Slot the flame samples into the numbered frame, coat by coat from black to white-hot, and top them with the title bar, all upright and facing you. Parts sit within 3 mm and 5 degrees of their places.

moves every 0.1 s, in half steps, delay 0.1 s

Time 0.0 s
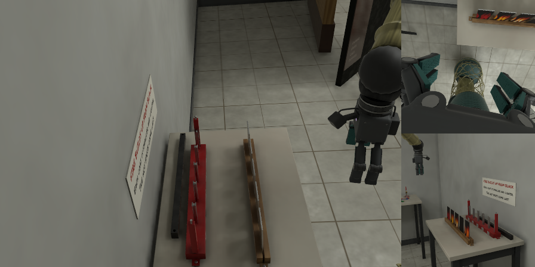C539 R580648400500600500523500597112e649551491

hold
B505500499
B518500497
B533500494
B540500492
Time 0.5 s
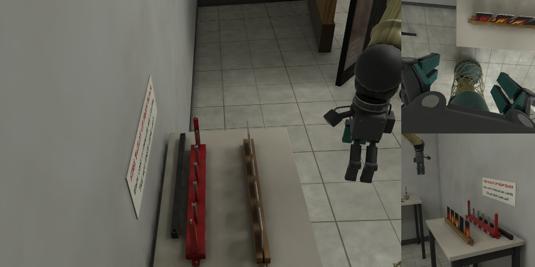C539 R573648403499600501524500597112e642551494

B539500493
B529500494
B514500497
hold
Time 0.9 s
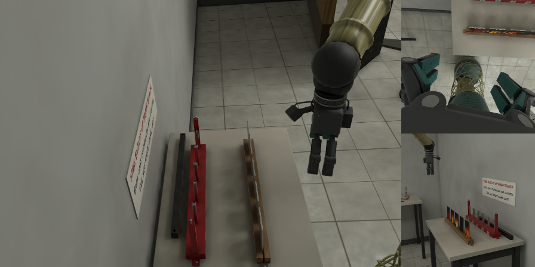C539 R560649409500600500526500597112e631551498

hold
hold
hold
R500500500
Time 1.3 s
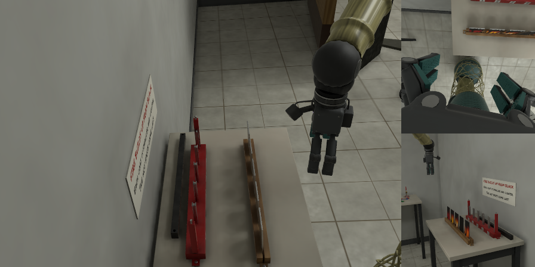C539 R560649409500600500525500597112e631551498

hold
hold
hold
R498502505500502500460
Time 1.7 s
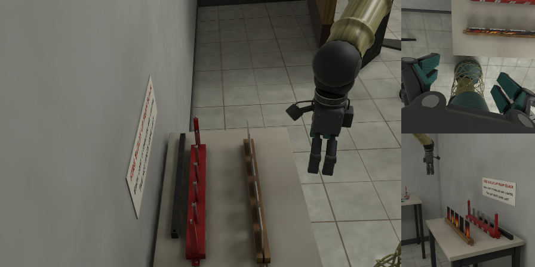C539 R560648408500600500525500597112e631551498

R497506511500506500460
R492516527500512500460
R485526544500518500460
R478536561502526499465
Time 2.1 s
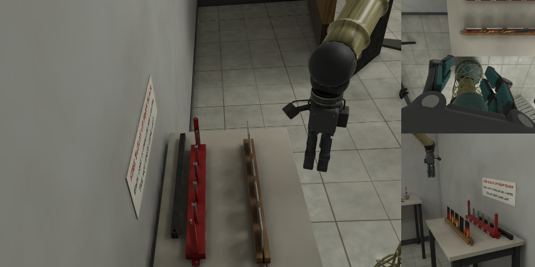C539 R558653416500600500536500593045e632551500

R476542574501532497500e501506522
R474546579501534497500e499508528
R471550586502536499500e500508525
R471550586502536499500e500506521
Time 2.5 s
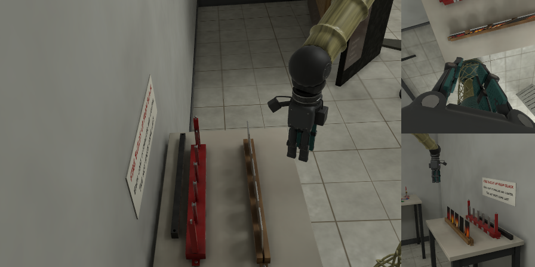C539 R552662432502600500557499582034e632552505

R472548583502536499500e498506517
R472548583502538499500e495508516
R471550586502538499500e492510515
R471550586503536501500e490512515
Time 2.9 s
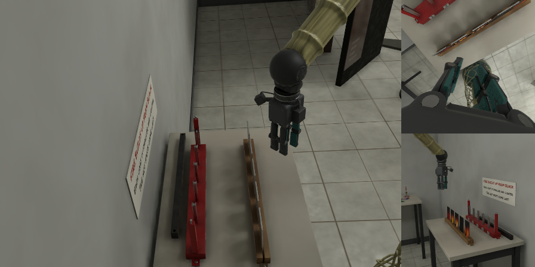C539 R546673451503600500578497563034e631555510

R470548584504536500500e487512514
R472548583504536498500
R472548583502536499500
R472550585502536499500
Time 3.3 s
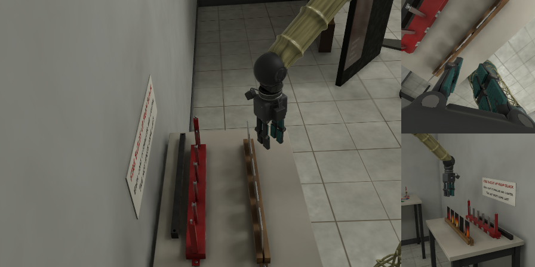C539 R539685472505600500593495536034e627558513

R472548585502536499500e478520514
R471550581502536499500e474524516
R471554579502534499500e472526515
R477560567503530501500e468528512
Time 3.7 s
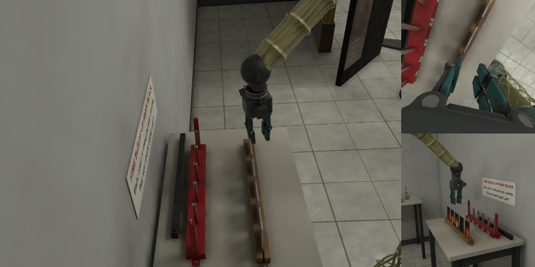C539 R533697490506600499599494510034e621564517

R482562555503524501500
R487556536503516501500
R492546520502510499500
R498530508
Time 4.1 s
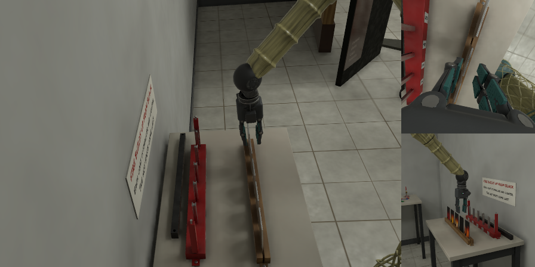C539 R531708498507600500600493498034e614570518

R499516503501500502500
hold
R501500497
hold
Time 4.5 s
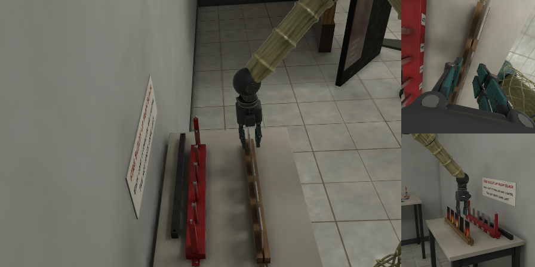C539 R531710498506600500600494499034e613570518

hold
hold
R502514499500500500486
R503528501
R501538502e484518508
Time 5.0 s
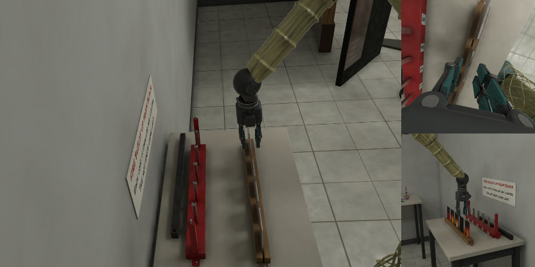C539 R531712498506600500600494499030e612571518

R501538502499500503500e484520508
R503534501
R503524501
R500512500
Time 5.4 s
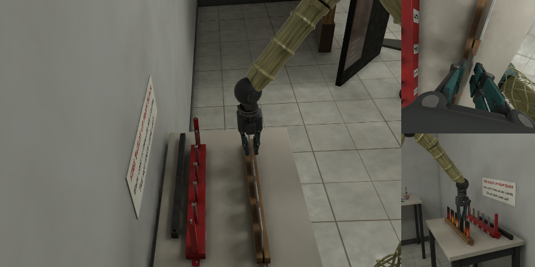C539 R531720498505600500600495499020e609575519

hold
hold
R500498500500500500480
hold
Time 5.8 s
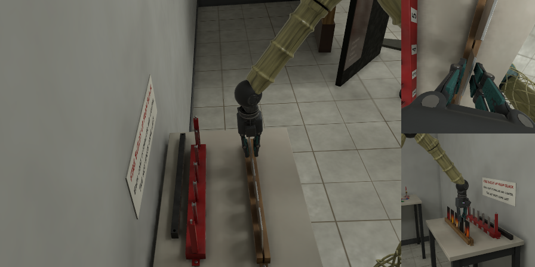C539 R531721498505600500600495499020e608575519

hold
hold
hold
hold
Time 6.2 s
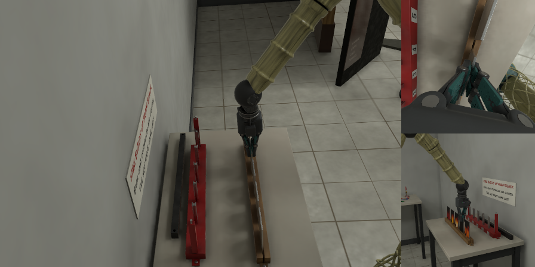C539 R531720498505600500600495499003e608575519

R500494500
R500484500
R500466500
R497446499
R487426498e532474505
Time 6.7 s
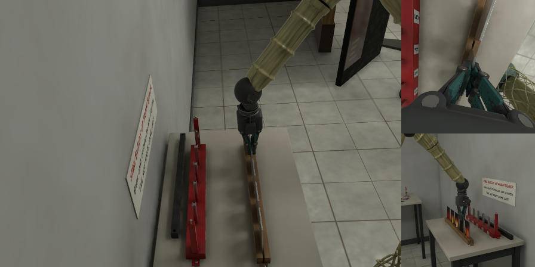C539 R531715499505600500600495499003e612572518

R479418495499500503500e532476505
R468424483500500504500e521478493
R458436468500500504500
R451454447500500504500
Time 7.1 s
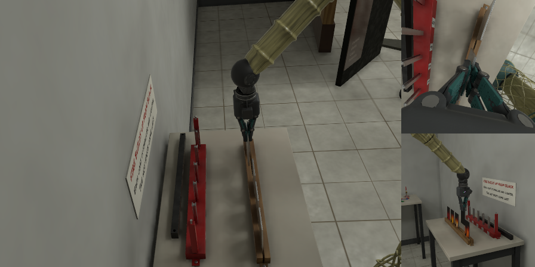C539 R524697495502600499600498499003e617567517

R450470427
R457480414e472504447
R464482406499500503500e474504446
R468484401e474502442
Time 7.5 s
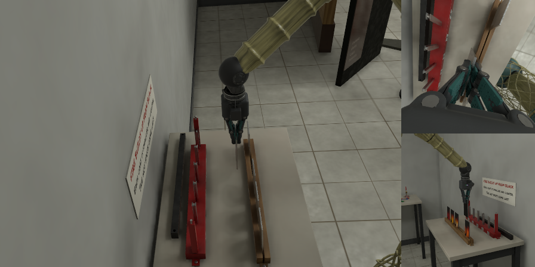C539 R515692480501600500600499499003e611567505

R470484401e473502440
R472486400e474506439
R471486402e474510439
R471486402e473512437
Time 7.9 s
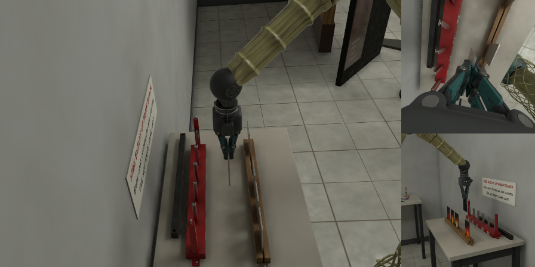C539 R508689458500600500600500499003e604569491

R468484401e473514437
R462486407e470522439
R455490415500500500500e466530445
R442492433e460540454
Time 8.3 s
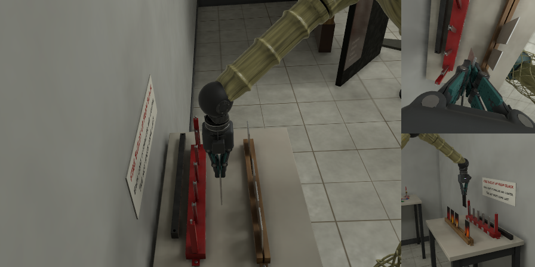C539 R500686437500600500600500499003e597574477

R432496452
R434504474
R442512490
R460516496
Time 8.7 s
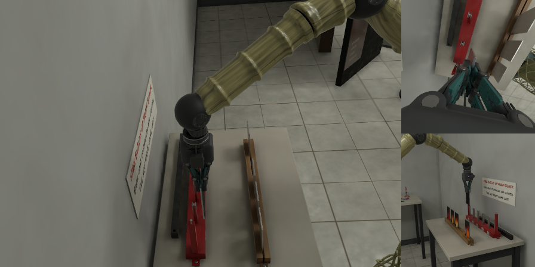C539 R486686428501600500600499499003e588584470

R478518501
R492514502
R498508501
R500504500
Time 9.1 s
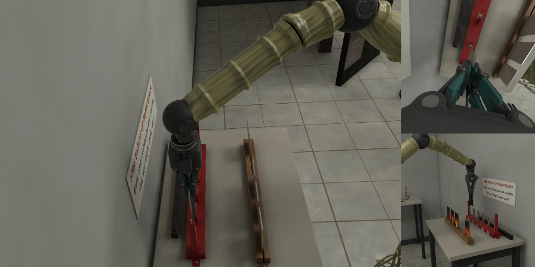C539 R482689428500600500600500499003e586587469

hold
hold
hold
R500506500
R499512498
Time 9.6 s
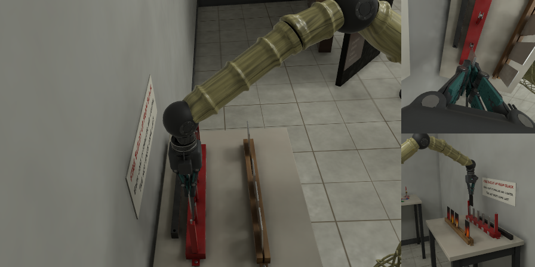C539 R482690427500600500600500499003e586588469

R499514498
R500512500
R500512500
R500512500
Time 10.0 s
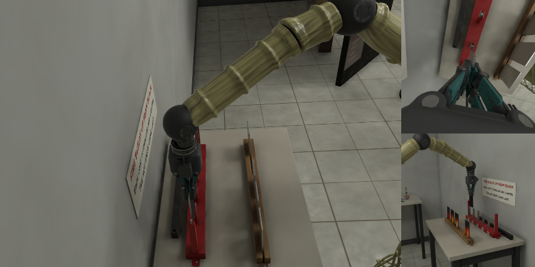C539 R481693427500600500600500499003e585589469

Re497504506
hold
hold
hold
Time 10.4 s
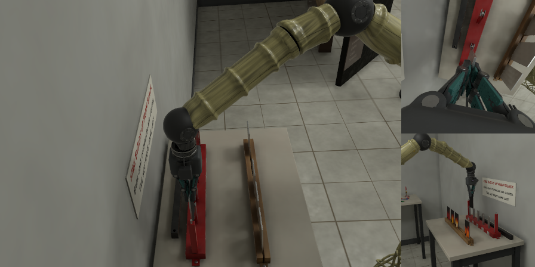C539 R481694427500600500600500499003e584590470

R502524499
R500550500
R500568500
R499570498
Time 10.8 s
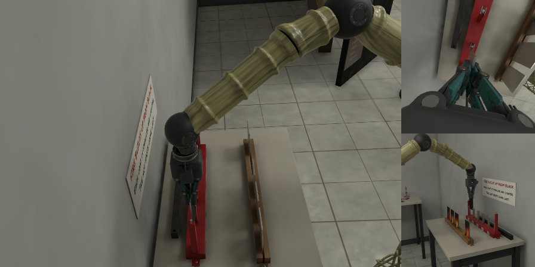C539 R481704428500600500600500499003e582594469

R502560499e482528500
R500544500e486524503
R501528502e491514500
R502518499e495510498
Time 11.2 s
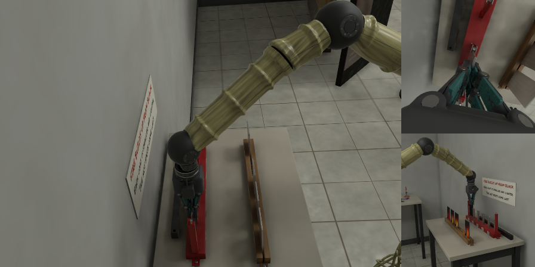C539 R481714427500600500600500499003e579599469

R502508499
hold
R500506500
hold
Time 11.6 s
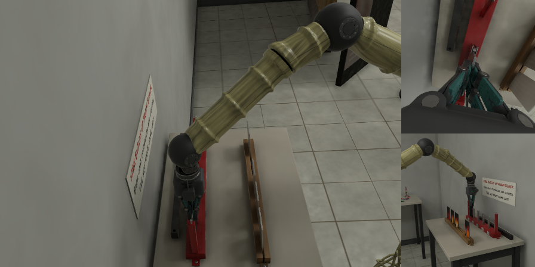C539 R481715427500600500600500499003e579599469

R500506500500502500528
R502504499
R502498499
R500492500
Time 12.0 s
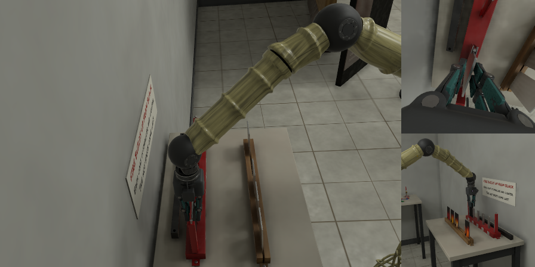C539 R481715427500600500600500498034e579599469

hold
R500500500
hold
hold
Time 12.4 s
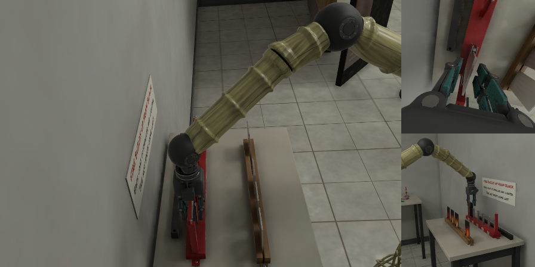C539 R481715427500600500600500498034e579599469

R502494499
R502486499
R503470501
R506454499
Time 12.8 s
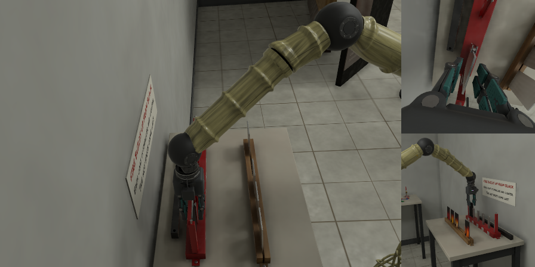C539 R482712427500600500600500498034e580597469

R520444496
R537448494501498497500e530454509
R560462489e533448512
R577480487
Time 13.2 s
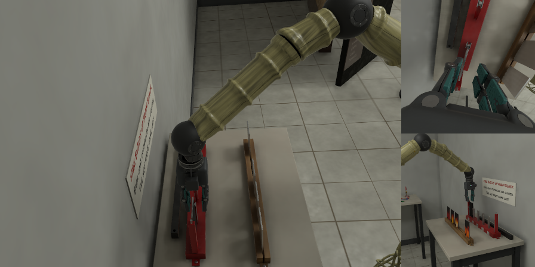C539 R488702426500600500600500499034e586587470

R587492485500500496500
R594502482
R595510483500500496500e539456502
R595512483e536462504
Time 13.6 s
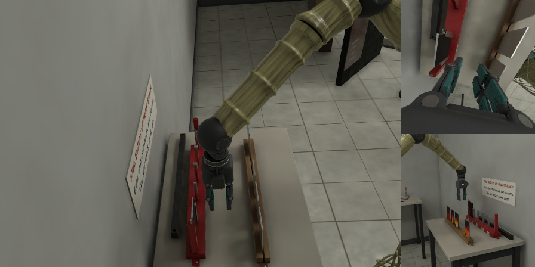C539 R510701423502600500600498499034e596575469

R587518485498500496500
R578524486
R560526489500500496500
R541526492
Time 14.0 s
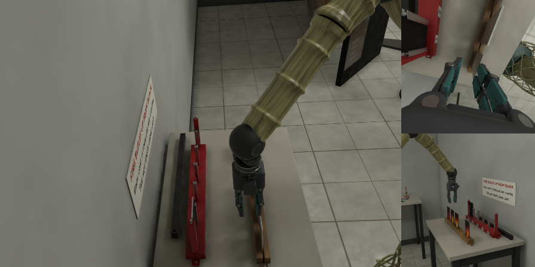C539 R525705420503600499600497499034e602569468

R520520496
R506512499
hold
R502502499
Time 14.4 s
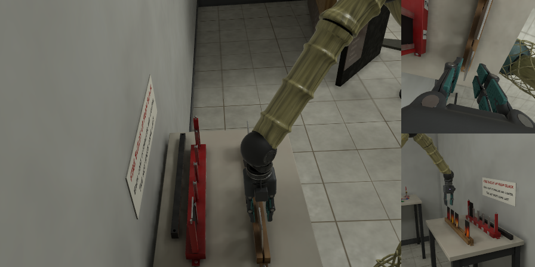C539 R529709419504600500600496499034e601569467

hold
hold
hold
R500514500500500500486
R501530502
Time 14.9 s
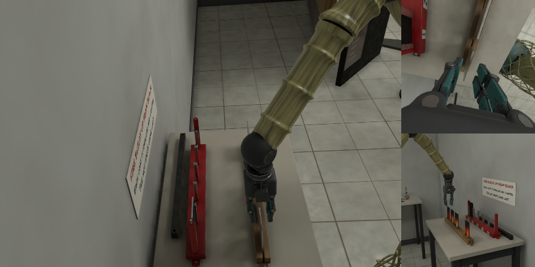C539 R530710419505600499600495499034e601570466

R503540501e480520501
R503540501e480520501
R502536504e484516495
R502526504
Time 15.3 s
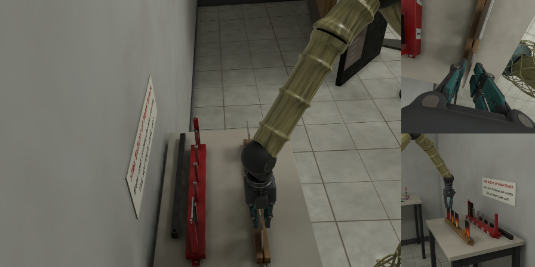C539 R530719420505600499600495499020e597574466

R502514499
hold
hold
R500498500500500500480
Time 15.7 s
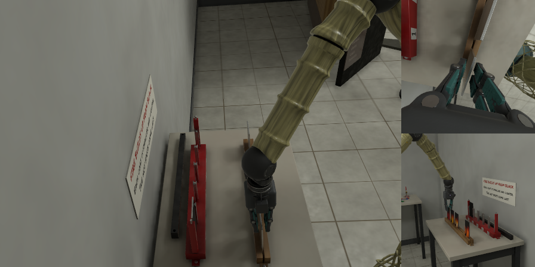C539 R530721420505600499600495499020e596575465

hold
hold
hold
hold
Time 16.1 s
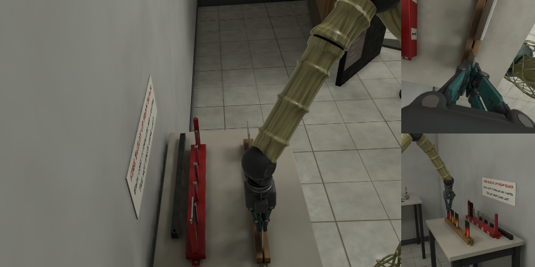C539 R530721420505600499600495499003e596575465

hold
R500494500
R500484500
R498466501
R496448500
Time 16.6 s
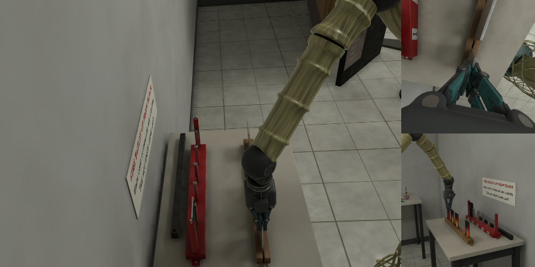C539 R530718420505600499600495499003e598573466

R489428501
R481416503499500503500e530470523
R465420512500500504500e523478526
R451432524500500504500
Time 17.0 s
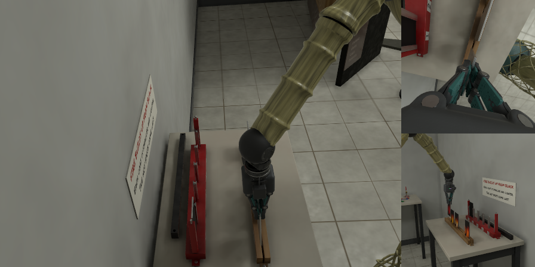C539 R527702420503600499600497499003e604567470

R439446539
R433458553500500504500
R434468567e488514541
R436472575e485518549
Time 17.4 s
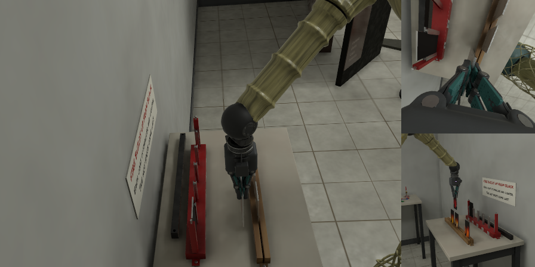C539 R513691430500600499600500499003e603568477

R436476575e480522543
R432480568e478526535
R426486553e468536521
R421490539e462544509
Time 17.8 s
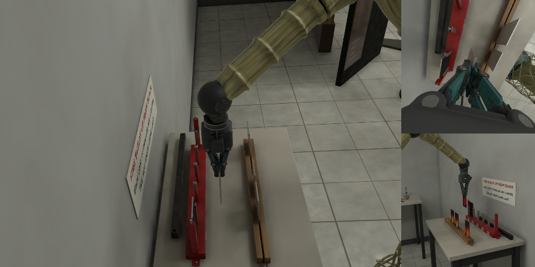C539 R496686447500600499600500499003e597575486

R428502522e461546498
R439512509e463544490
R460516501e472532490
R478518498e483520493
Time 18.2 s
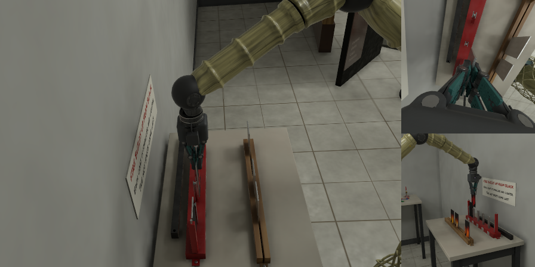C539 R483687450501600499600499499003e589584485

R492514498e492510498
R497508499
hold
hold
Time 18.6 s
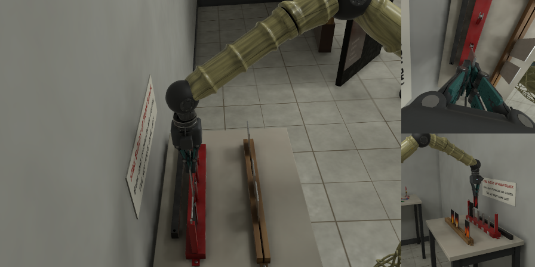C539 R482690450500600499600500499003e588586484

hold
R502506499
R501514497
R499518498502502499500
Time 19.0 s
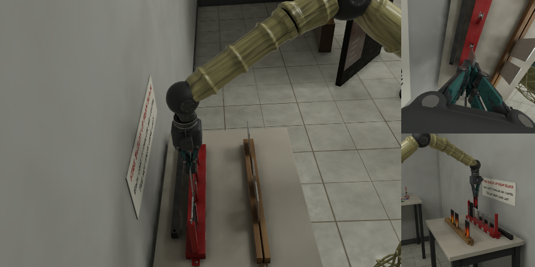C539 R482691450500600499600500499003e587586484

R499520498
R502524499500500500500
R502532499
R500544500
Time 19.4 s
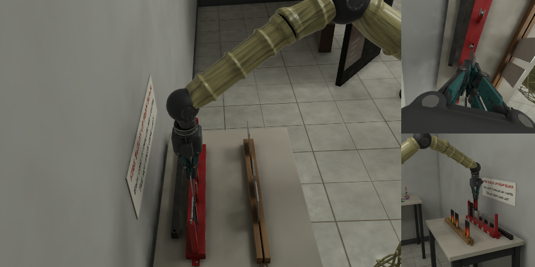C539 R482697450500600500600500498003e586589483

R500558500
R502564499e481528503
R500558500e482528505
R500544500
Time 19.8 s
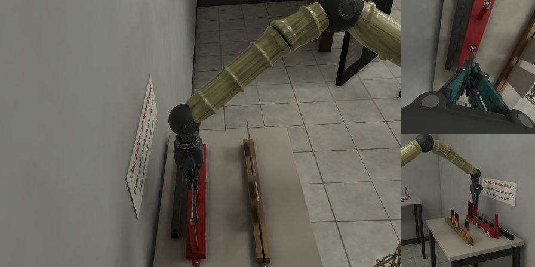C539 R482710450501600500600499499003e582594483

R502530499
R502518499
R500512500
R500508500
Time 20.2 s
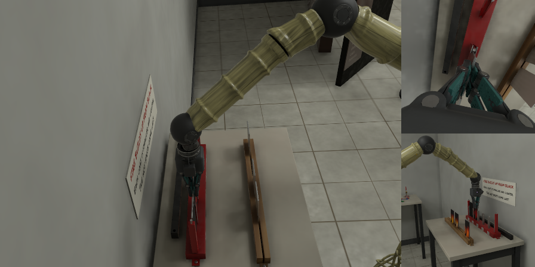C539 R482715450500600500600500499003e580597483

hold
hold
R500504500500500500528
R500502500
R499498498
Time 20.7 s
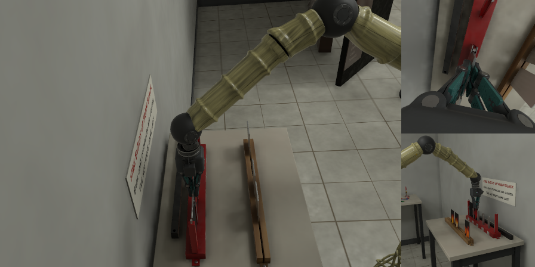C539 R482715450500600500600500499021e580597483

hold
hold
hold
hold
hold
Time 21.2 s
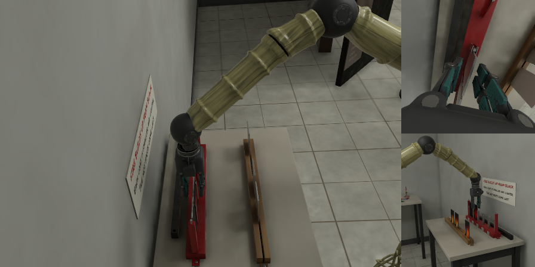C539 R482715450500600500600500499034e580596483

R502492499
R501484502
R502468504
R506452506
